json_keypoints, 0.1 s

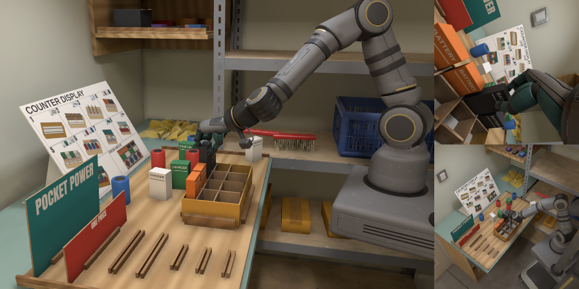R 510 178 146, 38 -31 -87, 91 30 29, 11, tips 13 22 104, 14 53 106, 6 38 52. Base. Camera 48 958 461, 46 -83 -32, -88 -48 1
{"arm": {"points": [464.8, 214.8, 250.8, 496.3, 173.1, 141.7, 524.2, 182.2, 150.6], "thumb": [12.6, 22.4, 104.4], "index": [13.7, 53.1, 105.7], "middle": [5.5, 38.1, 52.2]}, "base": [0.0, 0.0, 0.000]}

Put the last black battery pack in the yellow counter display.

{"arm": {"points": [464.8, 214.2, 224.4, 501.1, 174.1, 116.9, 519.3, 180.0, 122.7], "thumb": [13.4, 33.5, 101.6], "index": [14.8, 43.4, 103.0], "middle": [5.5, 38.2, 52.1]}, "base": [-0.1, 0.0, 0.000]}
